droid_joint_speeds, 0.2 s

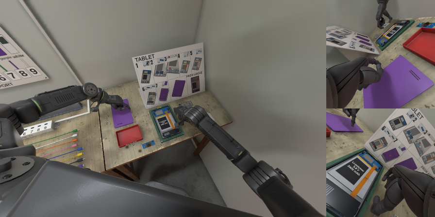R joints 30 18 -56 96 20 -62 24, 494 18 37, 3 2 -100, 83 56 3, 27, tips 13 12 91, 13 67 92, 6 37 62, -8 33 55, -18 33 50. L joints 45 68 -71 84 113 -42 -63, 475 351 40, -2 -2 -100, -56 83 0, 0, tips 27 -65 80, 24 -92 102, 4 -34 54, -8 -32 50, -19 -31 46. Torso joints 781. Base. Head 13 54. Camera 124 18 641, 57 13 -81, 22 -97 0

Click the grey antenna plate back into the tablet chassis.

[0.40, -0.15, 0.10, -0.81, 0.48, 0.31, -0.48, 0.65, 0.000, 0.000, 0.000, 0.000, 0.000, 0.000, 0.000, 0.000, 0.000, 0.000, 0.000, 0.000, 0.000, 0.000, 0.000, 0.00, 0.00, 0.00, 0.00, 0.00, 0.00, 0.00, 1.00, 0.000, 0.000, 0.000, 0.000, 0.000, 0.000, 0.000, 0.000, 0.000, 0.000, 0.000, 0.000, 0.000, 0.000, 0.000, 0.000, 0.000, 0.000, 0.00, 0.00, 0.00]
